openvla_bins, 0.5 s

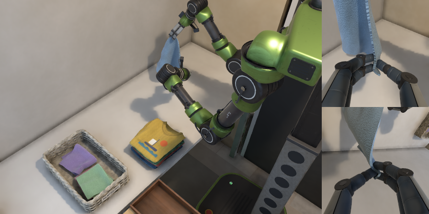R 63 -373 1601, -60 61 52, -36 37 -86, 0, tips 0 -4 141, 12 4 143, -12 4 144. L 106 -187 1616, 5 -20 98, 99 13 -3, 0, tips 0 8 143, 12 -9 145, -12 -7 144. Base. Camera 2050, 1 -70 -72

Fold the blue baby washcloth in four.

124 140 139 104 145 150 0 128 128 128 128 128 128 128 128 128 118 137 109 107 104 125 0 128 128 128 128 128 128 128 128 128 128 128 128
